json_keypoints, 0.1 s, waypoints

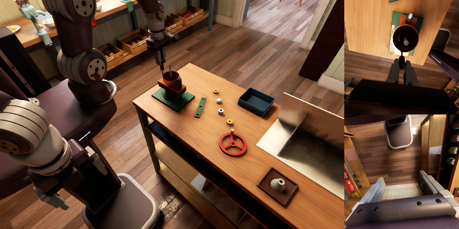R 285 -9 265, 0 0 -100, 0 100 0, 94. L -2 547 200, -1 1 -100, -2 -100 -1, 17. Base. Camera 579 22 693, -48 46 -75, 75 66 -7
{"right": {"points": [285.3, -8.9, 385.1, 285.2, -66.2, 265.2, 285.2, 47.8, 264.9]}, "left": {"points": [-1.2, 544.8, 319.7, -2.4, 528.0, 199.5, -1.5, 565.0, 200.0]}, "base": [0.0, 0.0, 0.000]}

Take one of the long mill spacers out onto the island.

{"right": {"points": [285.1, -9.2, 385.2, 285.0, -66.3, 265.2, 285.0, 47.7, 265.1]}, "left": {"points": [2.4, 547.9, 356.9, 1.5, 538.9, 236.8, 2.0, 558.9, 237.0]}, "base": [-0.1, 0.1, -0.001]}
